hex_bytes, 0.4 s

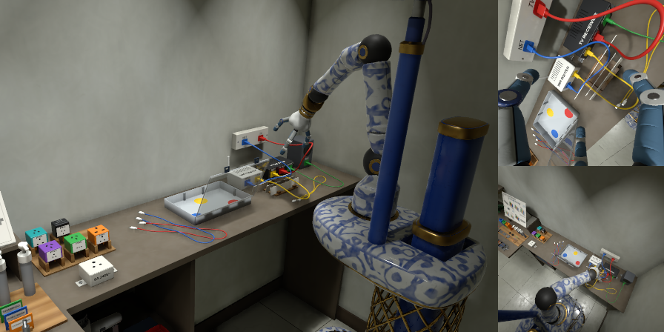R 185 537 1683, -34 87 35, 62 49 -62, 137, tips 0 -77 147, 66 38 146, -67 38 147. Base. Camera 1556, 2 36 93, 100 -5 0

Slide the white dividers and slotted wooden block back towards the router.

done
